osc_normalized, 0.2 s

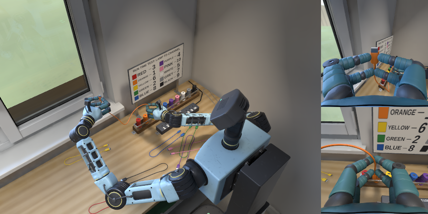R 613 -10 203, 95 6 -29, 7 -100 1, 0, tips 19 -5 131, 19 6 131, -19 8 132, -19 -8 132. L 620 256 431, 56 -83 0, -83 -56 0, 10, tips 19 13 108, 19 -13 108, -19 -6 109, -19 6 109. Base. Camera -286 624 1294, 56 -44 -70, -64 -77 -2

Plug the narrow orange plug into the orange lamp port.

[0.162, -0.018, -0.082, 0.009, -0.014, -0.020, 1.00, 0.000, 0.000, 0.000, 0.000, 0.000, 0.000, 0.000, 0.000, 0.000, 0.000, 0.000, 0.000, 0.000, 0.000, 0.000, 0.000, 0.000, 0.000, 1.00, 0.000, 0.000, 0.000, 0.000, 0.000, 0.000, 0.000, 0.000, 0.000, 0.000, 0.000, 0.000, 0.000, 0.000, 0.000]
